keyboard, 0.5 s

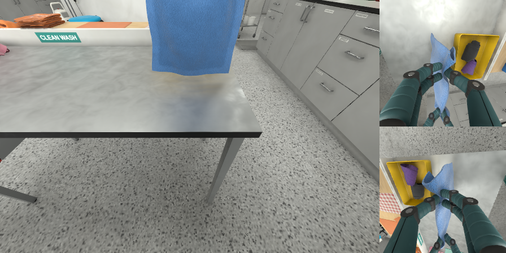R 88 -19 440, -10 97 22, 0 22 -98, 0, tips 0 -12 147, 12 3 147, -12 4 147. L -69 -18 444, 11 97 21, 0 -21 98, 2, tips 0 11 147, 12 -9 147, -12 -7 147. Base. Head 0 48. Camera 1038, 0 74 67, 100 0 0

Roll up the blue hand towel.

R> f18 s24 L> f18 s23 k1 x2
